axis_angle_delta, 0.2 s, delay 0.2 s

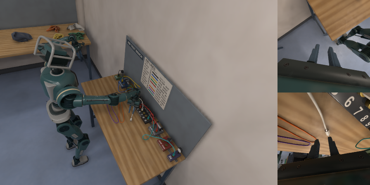R 539 -319 74, -36 -35 -87, 70 -72 0, 27. L 312 416 283, 19 -22 -96, -73 -68 1, 27. Base. Camera -53 -1132 1344, 44 56 -70, 85 -51 13

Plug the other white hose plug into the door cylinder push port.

right position: -1.0 -3.1 -3.6; rotation: 0.32 -0.33 0.89 4.7
left position: 0.0 0.0 0.0; rotation: -0.60 0.06 0.80 0.1
